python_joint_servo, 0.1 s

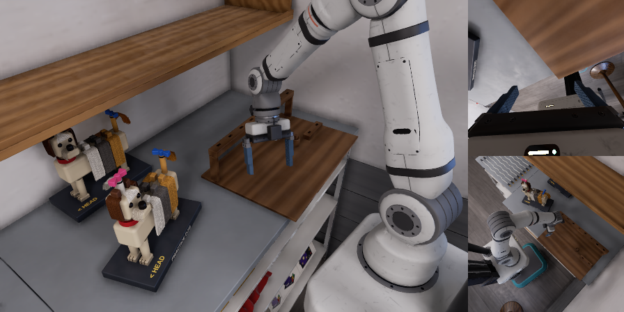R joints 6 19 121 12 61 6, 421 4 138, -32 22 -92, -36 -93 -10, 110. Torso joints 484. Base. Camera -21 564 699, 58 -56 -60, -71 -71 -2
arm.servo_j([0.105, 0.328, 2.104, 0.214, 1.073, 0.112])
arm.gripper.move(0.110)
torso.move(0.484)
base.move(0.000, 0.000, 0.000)

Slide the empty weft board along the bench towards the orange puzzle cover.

arm.servo_j([0.199, 0.329, 2.161, 0.111, 0.984, -0.039])
